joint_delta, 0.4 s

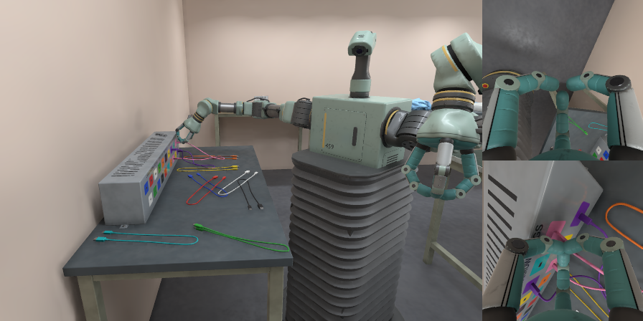R joints 104 107 -98 70 -114 64 -13, 284 -854 111, 50 -39 -77, -58 51 -63, 0, tips 0 -4 132, 8 5 131, -5 4 133. L joints 132 73 -102 119 -129 124 21, 417 411 269, 36 12 -93, 87 32 38, 12, tips 0 14 132, 12 -7 132, -12 -7 133. Torso joints 277. Base. Camera 959 587 487, -57 -76 -30, -80 60 -2

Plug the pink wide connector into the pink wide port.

R496514501523495490512519t500516484i477487478m525484472 L499499500499500500500501t500500500i500500500m500500501 B500500501
